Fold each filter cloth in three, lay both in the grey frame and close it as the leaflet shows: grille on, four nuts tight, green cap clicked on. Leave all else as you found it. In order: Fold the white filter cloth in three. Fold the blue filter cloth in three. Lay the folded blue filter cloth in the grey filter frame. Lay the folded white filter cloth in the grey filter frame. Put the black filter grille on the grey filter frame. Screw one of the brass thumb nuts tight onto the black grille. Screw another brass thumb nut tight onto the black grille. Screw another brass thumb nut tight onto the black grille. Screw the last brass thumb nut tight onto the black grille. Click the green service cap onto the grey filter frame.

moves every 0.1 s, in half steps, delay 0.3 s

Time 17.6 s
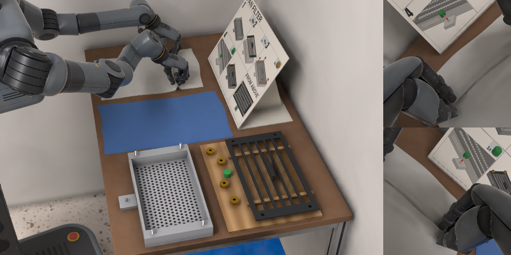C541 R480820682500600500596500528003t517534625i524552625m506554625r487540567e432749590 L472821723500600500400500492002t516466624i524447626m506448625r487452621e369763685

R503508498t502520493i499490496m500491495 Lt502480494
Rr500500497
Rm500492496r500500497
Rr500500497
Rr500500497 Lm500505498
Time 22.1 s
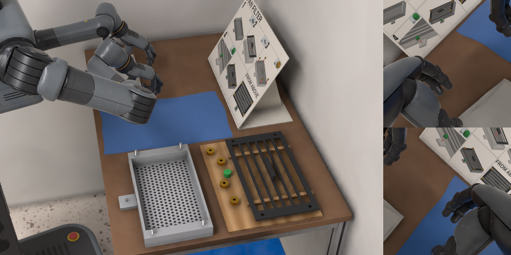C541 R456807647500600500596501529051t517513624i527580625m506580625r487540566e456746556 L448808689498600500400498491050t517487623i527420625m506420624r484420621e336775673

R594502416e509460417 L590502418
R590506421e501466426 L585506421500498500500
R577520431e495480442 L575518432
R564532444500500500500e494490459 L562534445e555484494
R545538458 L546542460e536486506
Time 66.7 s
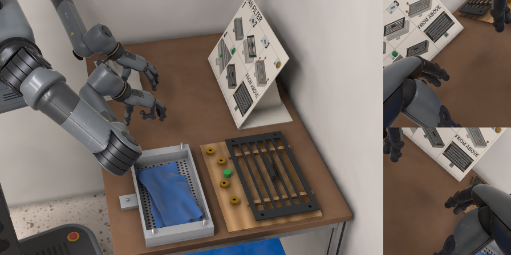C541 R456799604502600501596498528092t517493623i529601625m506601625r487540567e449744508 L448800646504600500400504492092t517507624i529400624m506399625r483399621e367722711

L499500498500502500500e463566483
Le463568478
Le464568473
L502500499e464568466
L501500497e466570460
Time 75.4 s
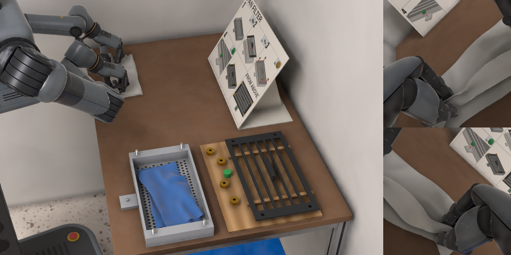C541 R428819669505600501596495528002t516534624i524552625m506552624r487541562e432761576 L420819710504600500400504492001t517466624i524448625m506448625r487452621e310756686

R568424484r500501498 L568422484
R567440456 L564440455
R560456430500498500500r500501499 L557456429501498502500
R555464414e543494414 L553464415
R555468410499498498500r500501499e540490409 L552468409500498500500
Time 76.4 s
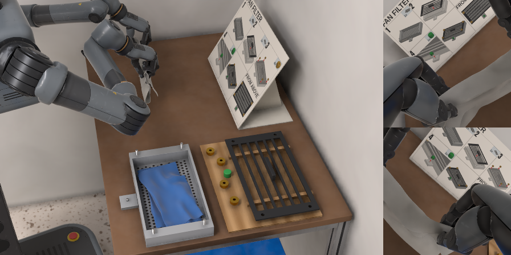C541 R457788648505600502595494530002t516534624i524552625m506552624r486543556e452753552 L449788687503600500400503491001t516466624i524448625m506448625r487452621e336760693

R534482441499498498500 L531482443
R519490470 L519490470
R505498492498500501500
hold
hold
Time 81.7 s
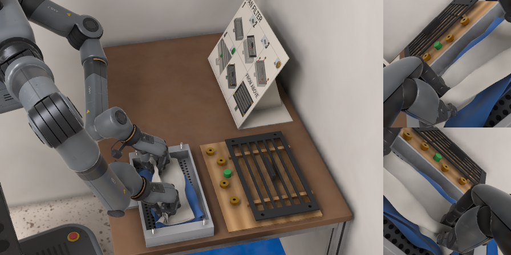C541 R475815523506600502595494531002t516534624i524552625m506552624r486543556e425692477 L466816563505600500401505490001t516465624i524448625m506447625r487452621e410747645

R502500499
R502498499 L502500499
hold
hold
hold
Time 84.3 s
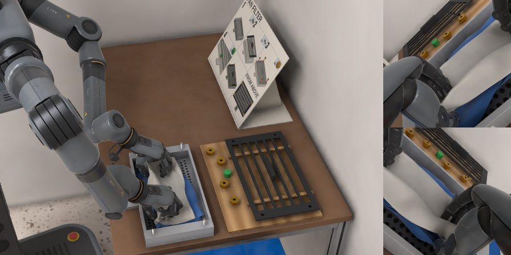C541 R473817522506600502595494531031t517523623i526571624m506570624r487540566e425693477 L464818563505600500401505490029t517475623i526430625m506430625r485430621e409748644

Lt500504501m500501499
Lt500505501
hold
Lt500506501m500501500
Li500501500
Lt500507501
hold
R500492500 L496496500t500508502
R498470501 L496472500
R506452501 L504452500t500506501
R519452505498500504500 L519448505500500504500t500499499e517470508
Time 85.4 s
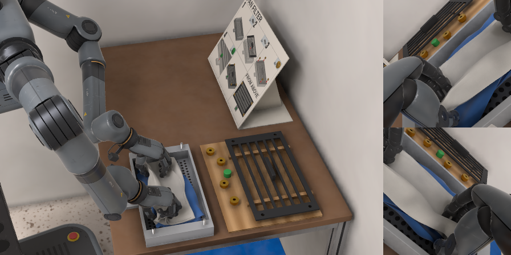C541 R472817522506600502595494531031t517523623i526571624m506570624r487540566e425694477 L464818563505600500401505490028t517475623i526430625m506430624r485430621e409748644

R534466509496500512500 L534462509499500510500t500496499e525456503
R549488510496500517500 L548484513498500515500t500495499e523458495
R553506509496500517500 L555504513499500517500e518464487
R535524507496500509500 L536524508e513476483
R512536504 L514532503e505494485
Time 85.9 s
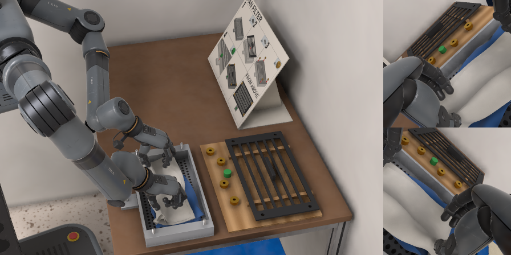C541 R477807523501600500595500531031t517523623i526571624m506570624r487540566e422686478 L468808564500600500401500490032t517479624i526431625m506430624r485430621e412742646

R501524502 L501522502
hold
L498502501500498500500
R500502500
L500500500500500500500
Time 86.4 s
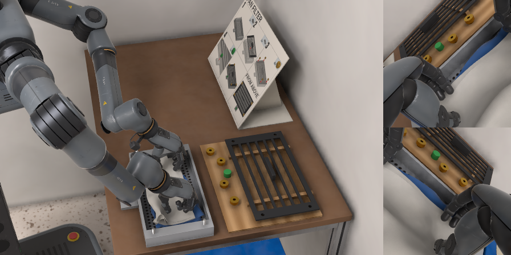C541 R483813524494600498595506531031t517523623i526571624m506570624r487540566e426693478 L474813565493600500401493490030t517477624i526431625m506430624r485430621e415738643

R499502498 L500502500
R499512498 L501512502
R500522500 L499522503
R500524500501500502500 L500524500
R500520500 L500522500
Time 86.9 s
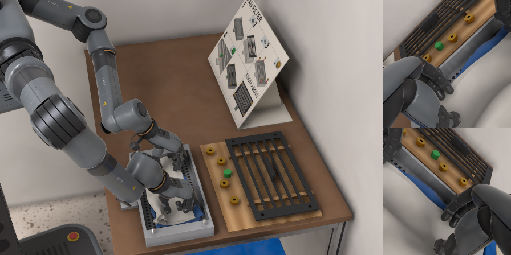C541 R483814524495600498595506531031t517523623i526571624m506570624r487540566e426693478 L474814565493600500401493489030t517477624i526431625m506430624r485430621e415738643

R500512500 L500514500
R498508501t500501500 Li500498500m500499501r500499500
Rt500505499i500499500m500499500 L498510501
Rt501509499i500497500m500497500r500500497 Lr500499500
Li500498501
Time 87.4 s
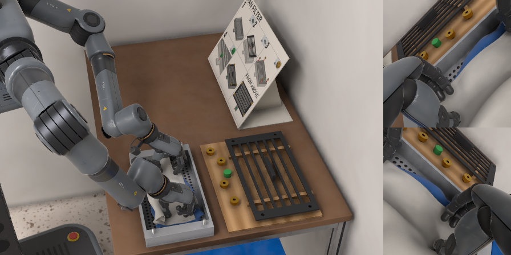C541 R483818524494600498595506531030t517523623i526570624m506570624r487540566e427698478 L474818566494600500401494489029t517477624i525431624m506431624r485431621e414740642

R497506499i500498500m500497500r500500497 Lm500498500
Rt500501500r500500497
Rt499499501
Rt499498501m500500501r500500498 L498510501t500503500i501494501m500495501r500496500
R496506498t499489502i501507502m500509502r500500501 L496508500t500510500i501487501m500489501r499490500
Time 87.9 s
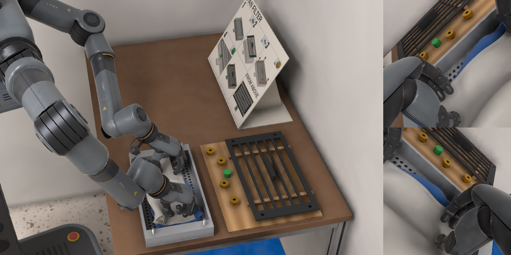C541 R484818524495600498595506531019t518532622i525567624m506567623r487541563e427698478 L474818566495600499401494489029t517476624i526431624m506431624r485430621e414740642

R493506497t499473503i502519503m500524503r500500503 L496506500t500517499i502480500m500482500r498483500
R493506497501498502500t500467501i503532501m500530502r500500505 L496506500t500522499i503473499m500476499r498479499
R496508498t500469497i503530499m500530500r500500504 L497506499t500526498i503468497m500473497r498477498
R496512498500500500500t501473495i503530495m500528498r500500503 L499506498t501527496i503471495m500480498r499486499
R499512498t501482494i502522493m500524497 L499504498500500500500t501518497i501486497m500493500r499493501
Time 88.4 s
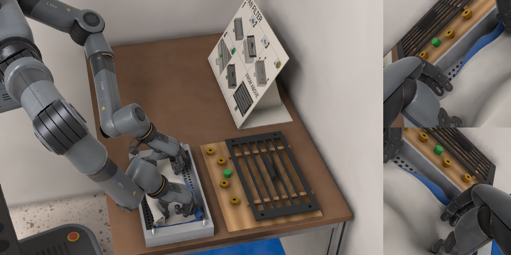C541 R482817524495600498595505531043t516516626i526574627m506576625r487540563e427698477 L473818565494600499401494489052t517488623i527421625m506417625r484417621e414740642

R498510497t501488496i502516494m500521497 L497504499t500504500i500501502m500501502r500498501
R496508498t500501501m500515498 L496504500t499494503i499508504
R493506497t500507503i500504498m500509499 L494506499i499508503m500502501
Ri500501500m500503500 L494508499500500500500t500498501i499506502r500502500
R494504499501500502500t500511503i500497501m500495502 L494508499t500493502i499508502m500506501r501506500
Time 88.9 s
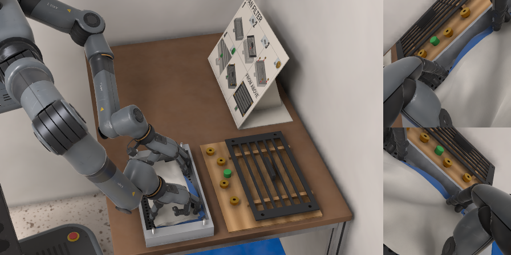C541 R481818523497600499595504531096t517483620i529609622m506609622r487540567e427697477 L472818565495600499401495489096t517515621i529392622m506396624r482398621e413741642

R494504499t500514503i499492503m500489503r500500498 L494506499t500487503i499510502m500508501
R493504497t500519503i499488504m500485503r500500497 L492504498t500485503i499510501m500510501r500504500
R491504496t500513501 L492506498500500500500t500488503i500506501r500502500
R489506497499500503500t500505500i500496502m500491502r500500497 L494506501t501494501i500503499r500504500
R491508496t500498499r500500497 L494506499t501497501i500501499
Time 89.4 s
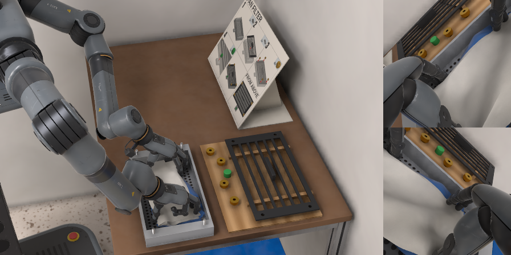C541 R481818524497600499595503531094t517499625i529606623m506610623r487540566e427697477 L471819565495600500401495489090t516506624i528404626m506396624r483403621e413741642

R491506496t500495499m500496501r500500497 L497506499t501500500i500500499r500503500
R490506495t500495499i500501500m500496500r500500497 L496506498t501501500m500501500r500503500
R490506495t500496499r500501499 L494504499t501503500
R490506495t500497500r500501501 L492504498i500499500
R489504497499500503500t500498500r500500502 L492504498t501504499
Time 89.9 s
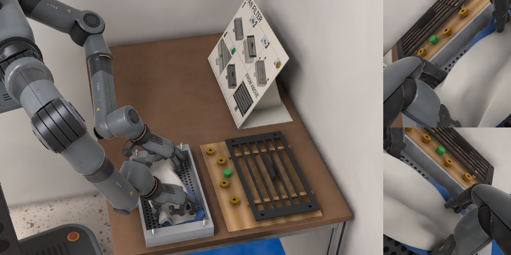C541 R479818523498600499595502531082t517504625i528600625m506605624r487541561e426696477 L469818565495600499401495489079t516501625i528407625m506403625r483408621e413741643

Rr500500502 L493504500
R493504497t500491499m500496501r500499505
Rm500495501r500499505 L497504499
Lt500503500
Rm500494502
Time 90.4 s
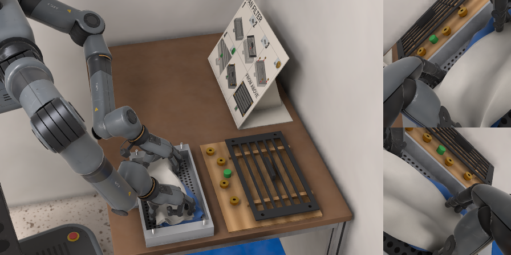C541 R478818523498600499595502531088t517500624i529602625m506605624r487541562e426696477 L468818564495600500401495489082t517503624i528406625m506404625r484410621e413742643

Rm500493502
Ri500498500m500492502
hold
Rm500492501
Rm500492501
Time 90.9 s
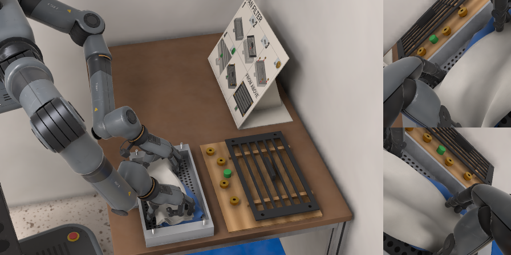C541 R478818523498600499595502531096t517491623i529602625m506605624r487540567e426695477 L468818564496600500401496489084t517505624i528405625m506403625r484410621e413742643

Rm500492501
Ri500501500m500492501
hold
Rm500492501
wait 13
Rm500494500
hold
hold
Rm500495501
hold
Rm500496501 L500494500t500497501i500503500
L503476501t500491502i500506501m500503500
Rm500496501 L504460500t500485502i499508501m500505500
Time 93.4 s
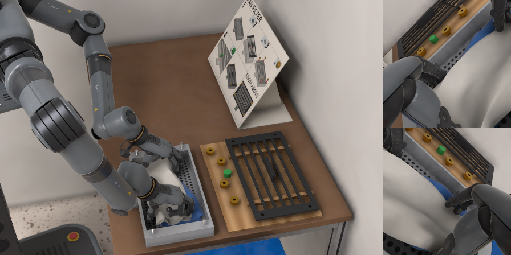C541 R478818523498600499595502531094t517491623i529602625m506601624r487540567e426695477 L468818564496600500401496489084t516505624i528405625m506403625r484410621e413742643

L504456500t500487502i500507501
L503468501t501491500i500505500r500501500
L500484500501500502500t500510497i500498499m500504500r501506500
R496506498 Lt500507497i500502499m500509500
Lt500502498i500505499m500511500r501505500
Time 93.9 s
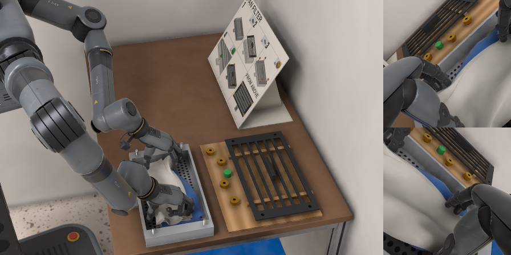C541 R477818523498600499595502531094t517491623i529602625m506601624r487540567e426695477 L469811564496600499401496489063t517491627i527414626m506408625r484410621e414739645

R500500500500500500500m500496501 Lt500494499i500503500m500505500r500505500
L500500500t500491500i500504500m500504500
Rm500497501 Lt500496500i500504500r500503500
Rm500499501 Lt500491500i499509499m500505499
Lt501486499i499510499m500505499
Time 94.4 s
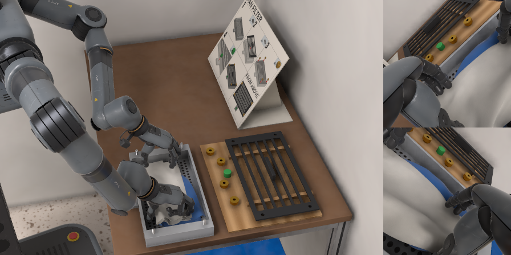C541 R478818523499600499595501531093t517491623i529602625m506600625r487540567e426695477 L468809564495600500401495489058t517492624i527418625m506418625r484418621e414739646

Lt500499500i500498500m500499500
Rm500499500
hold
Rm500500499 L500502500499500503500
L497500499500500507500i500499500
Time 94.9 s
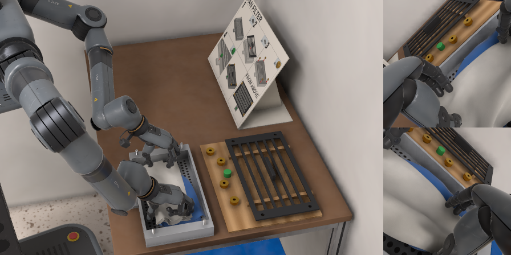C541 R478818523499600499595501531094t517491623i529602625m506601625r487540567e426695477 L468809564495600500401495489042t517482624i526424625m506422624r484419621e414739646

L493500497498500508500
Rm500500501 L493502497498500508500
L494504499
Rm500500501 L494504499499500503500
Rm500501500 L494506499
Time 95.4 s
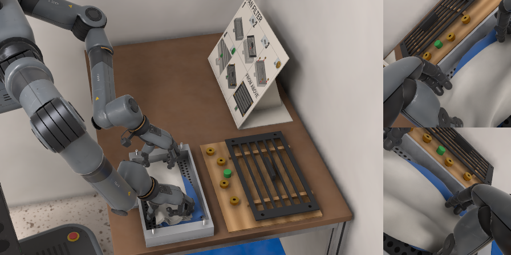C541 R478818523498600499595502531094t517491623i529602625m506601624r487540567e426695477 L467810564490600499401490489050t517486624i527420625m506420625r484420621e414739646

L496508498
L497508499
L497508499
hold
Rm500501500
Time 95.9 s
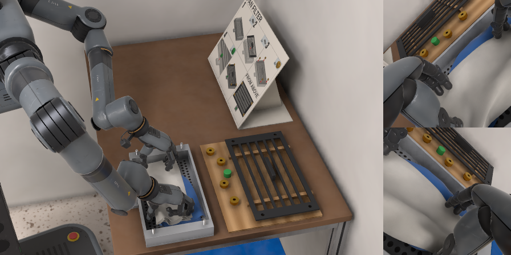C541 R477818523499600499595502531094t517491623i529602625m506601625r487540567e426695477 L466811564488599498401488489050t517486624i527420625m506420625r484420621e414740645

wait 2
L500506500
L498518501
L498528501
L501528502
L500522500
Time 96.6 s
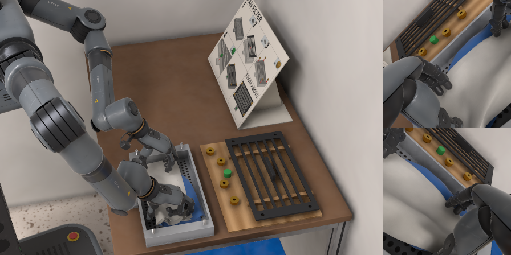C541 R477818523498600499595502531094t517491623i529602625m506602625r487540567e426695477 L466813563488599498401488489050t517486624i527420625m506420625r484420621e413740645

Rm500501499 L500514500
hold
Rm500501500
hold
Li500498500m500498501
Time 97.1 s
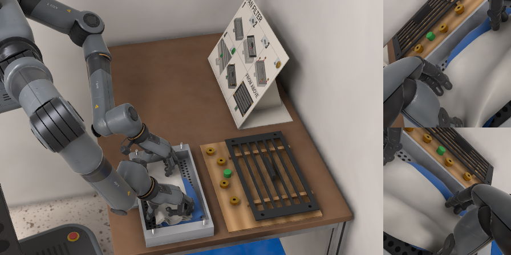C541 R477818523499600499595502531095t517491623i529602625m506602624r487540567e426695477 L466817564489599498401489489049t517486624i526421625m506421624r484420621e412742644

hold
L500508500500500504500
L506506501501502506500i500498501
L511506503501502506500i500497501m500497502
L519506505
L525506506
Rm500499500 L527508509i501494500m500494501
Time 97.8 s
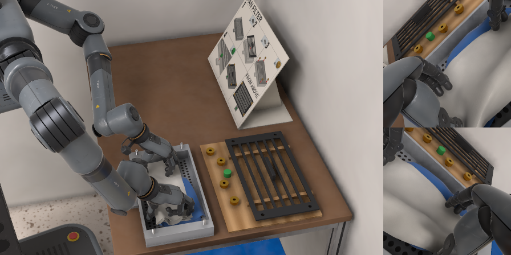C541 R477818523498600499595502531095t517491623i529602625m506603624r487540567e426695477 L466817564488599499401488490048t517486624i526422625m506422624r484420621e412742643

L527508509i501493500
L527506509i501492500m500493501
L524506509
L520506506i501493500m500494501
L515506505
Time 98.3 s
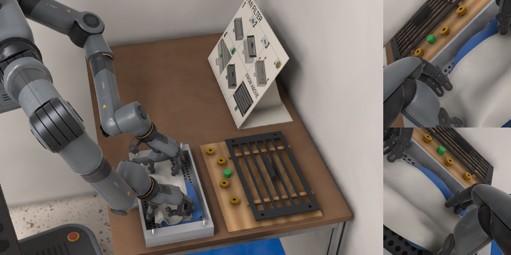C541 R477818523498600499595502531095t517491623i529602625m506603624r487540567e426695477 L472817564487599499401487490048t517486624i526423624m506422624r484420621e413742642

R502502499 Li501493501
L505506504
hold
Rm500499501 Lm500499500
Li500495500
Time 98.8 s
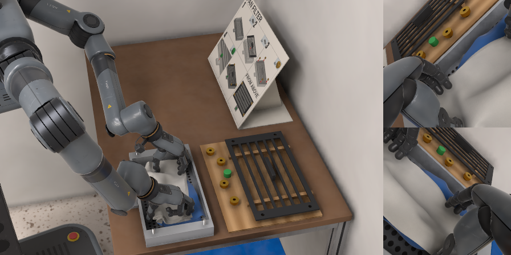C541 R477818523498600499595502531095t517491623i529602625m506602624r487540567e426695477 L475817565487599499401487490052t517486624i527419625m506417625r484420621e413741640

Lm500501500
R502498499t500504500i500497500m500497500 L503502505t500498500i500500499m500502500r500502500
R502474499t500510500i499491500m500492499 L503478505t500497500i500501500r500505500e510482508
R503446501t500513500i499488500m500489500 L505448504t500491499i500505500m500503499e521456515
R506416506t500512500i499489500m500488500 L500416504t501485498i499509500m500504499e520454525
R512404509t500512500i499489500m500488500 L497400518t500502500i500501500m500503500r500498500
R537424522t500514500i499488500m500488500 L494416558500500500500
R568452538501500497500t500513500i499489500m500488500 L492442601501500497500
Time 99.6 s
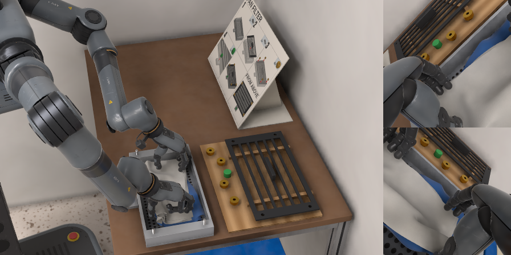C541 R478812522498600499595502531077t517501624i528593625m506595624r487540567e424690478 L476812566487599499401487490047t517483624i526421625m506419625r485423621e415737642

R586480548501500497500t500501500i500499500m500499500 L494466626500500496500t500503500
R595496551502500496500t500507499i500497499m500496499r500500498 L493482634500500496500e464480621
R594502550501502494500t500501500i500496500m500495500r500501500 L490488636502498496500e455476613
R592502546t500503500m500495500r500500501 L487486635502498496500e443478606
R593500548500502496500i500500501m500500501r500500501 L487486635502500496500e435478599
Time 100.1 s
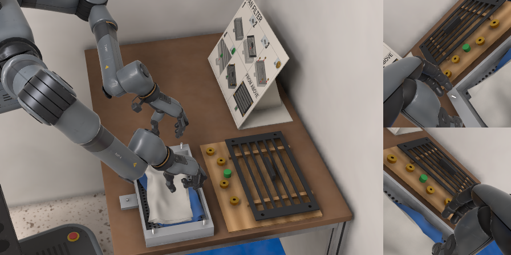C541 R491795530499600500595501531044t517518624i526577625m506578625r487540567e423682481 L474793584490599499401490490046t517484624i526422625m506422625r485422621e414730665

R593500551500500496500t500508499i500497499m500498499r500500499 L490488636501500497500e426476593
R595502554500500496500t500501500i500499500m500499500r500500499 L491488637500500496500e421470585
R597504553500502496500t500503499i500496499m500497499 L491488637500500496500e415466576
R593506551500502493500t500497500i500500501m500499500r500500501 L490490636501498497500e415466564
R591510547 L490490631501498497500e417470552
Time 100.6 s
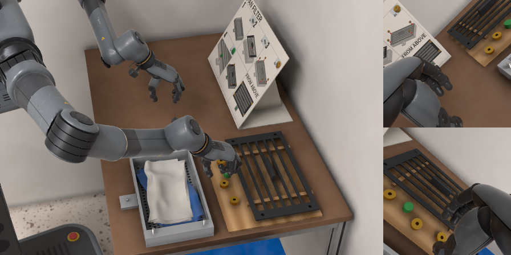C541 R516795543501600501595498530037t517521623i526574625m506575625r487540567e433707480 L472789621495600500401495489046t517484624i526422625m506422625r485422621e398724693

R587522545i500501500 L491492621501500497500e425470539
R581530544 L491496611e440468528
R568532538 L494500596
R553526528 L496500573
R528514515 L498500539
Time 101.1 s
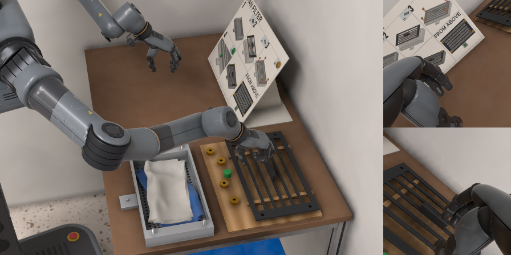C541 R540797557504600502595496530035t517521623i526573625m506573624r487540567e447725494 L469786657499600500401499489046t517484624i526422625m506422625r485422621e375715709

hold
hold
hold
hold
hold
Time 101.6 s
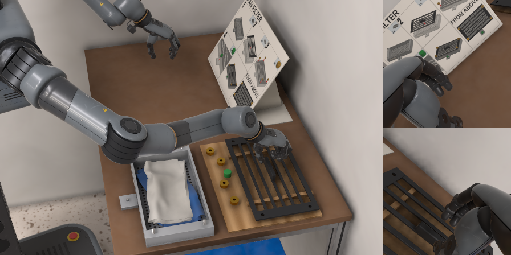C541 R551803563504600502595496530035t517521623i526573625m506573624r487540567e453732505 L468786673499600500401499489046t517484624i526422625m506422625r485422621e367711712

R500518500t500504500i500495500m500496500 L498500501
R499534498
R497540499
R498536501t500502500i500499500r500500499
R500526500t500500501r500500499
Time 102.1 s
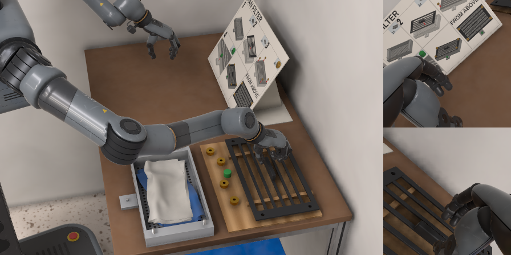C541 R551804563505600502595495529034t517522623i526572625m506572624r487540567e453733506 L468786673499600500401499489046t517484624i526422625m506422625r485422621e368711712

R500518500t500502500i500498500m500499500
Rt500508498i500495499m500496499r500500498
Rt500501500i500501500m500500501r500500501
Rm500501501
Rt500496501i500503501
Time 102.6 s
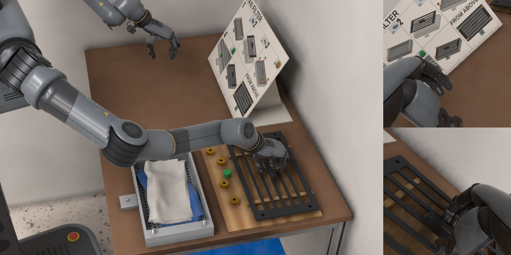C541 R551813563505600501595495530027t517525624i525568625m506569624r487540566e453737508 L468786673499600500401499489046t517484624i526422625m506422625r485422621e367711712

Rt500501500i500498500m500497500
Rt500504500i500495500m500495500
Ri499495500m500494500
Rt500504500i500495500m500494500
Rt500503500i500495500m500494500
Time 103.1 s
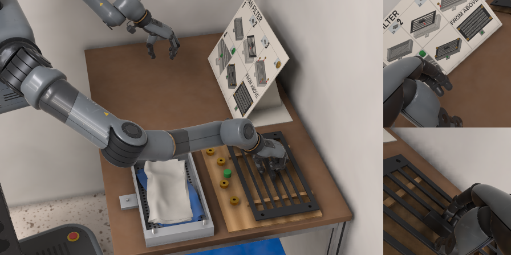C541 R551813563505600501595495530025t517526623i525568625m506568625r487540567e453738509 L468786673499600500401499489046t517484624i526422625m506422625r485422621e367711712

Rt500503501i500499500m500494500
Rt500503500m500500499
Rt500505500
Rt500502499i500498499m500498499
Rt501513496i499492498m500491498r500500498
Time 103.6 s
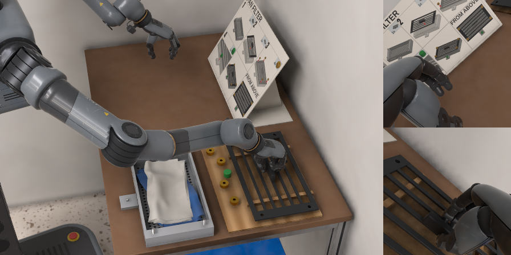C541 R551813563505600501595495530012t517532624i525561625m506559625r487540567e453738509 L468786673499600500401499489046t517484624i526422625m506422625r485422621e367711712

Rt503525489i499486495m500485494r500500497
Rt504533484i499483494m500482491
R500496500r500500497
R498472501r500500497
R496442500r500500497e502464477
R482422497r500500497
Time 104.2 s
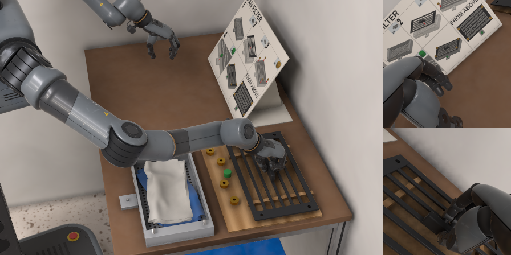C541 R551813563505600501595495530006t517536623i525559624m506557625r487540564e453738509 L468786673499600500401499489046t517484624i526422625m506422625r485422621e367711712

R460420492
R431442484i499484493r500501497
R405474476
R394494474
R395496476r500501498
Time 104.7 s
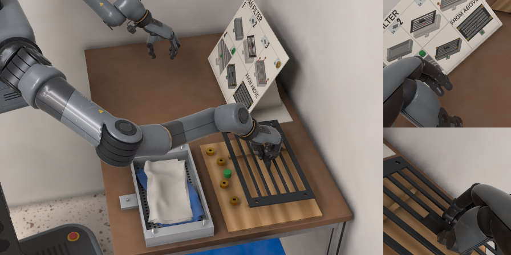C541 R545797562505600502595495529006t517536623i525559625m506557625r487541560e451729500 L468786673499600500401499489046t517484624i526422625m506422625r485422621e367711712

R394498477
R394498477501500502500
R393498475e453430463
R393500475e458426474
R393502475e465420486
